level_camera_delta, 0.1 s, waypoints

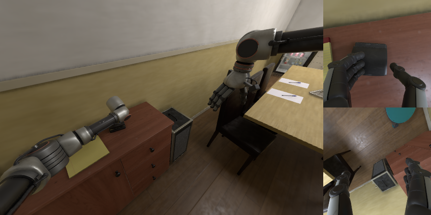R 295 293 433, 0 100 0, -98 0 -18, 126, tips 0 -75 145, 23 74 147, 0 74 147, -23 74 147. L -306 566 628, -24 87 44, 90 3 43, 60, tips 0 40 145, 23 -38 147, 0 -38 147, -23 -38 148. Base. Camera 647, 0 59 81, 100 0 0

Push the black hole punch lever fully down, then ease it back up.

R499501503500500500500 L498501503502500497501t500500500i500500500m500500500r500499502 B500500500
